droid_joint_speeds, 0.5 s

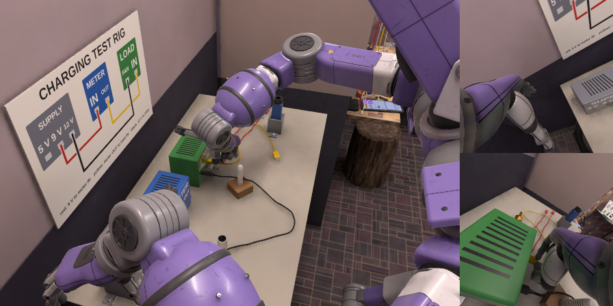R joints 118 25 -106 85 73 -105 159, 545 -178 28, 6 2 -100, -13 -99 -3, 0, tips 16 37 106, 19 56 107, 7 44 68, -10 41 61. L joints 93 62 -43 104 57 -86 40, 571 335 193, 0 0 -100, -99 -17 0, 96, tips 15 12 123, 21 -106 124, 4 -106 125, -13 -107 122. Torso joints 370. Base. Camera 295 587 732, 22 -74 -64, -96 -28 0

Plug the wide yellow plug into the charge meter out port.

[0.00, 0.01, 0.00, 0.03, 0.00, -0.01, 0.02, 0.91, 0.000, -0.005, -0.002, 0.000, 0.006, 0.000, 0.000, 0.002, 0.006, 0.000, -0.001, 0.006, 0.00, 0.00, 0.00, 0.00, 0.00, 0.00, 0.00, 0.00, 0.000, 0.000, 0.000, 0.000, 0.000, 0.000, 0.000, 0.000, 0.000, 0.000, 0.000, 0.000, 0.000, 0.001, 0.000, 0.001]
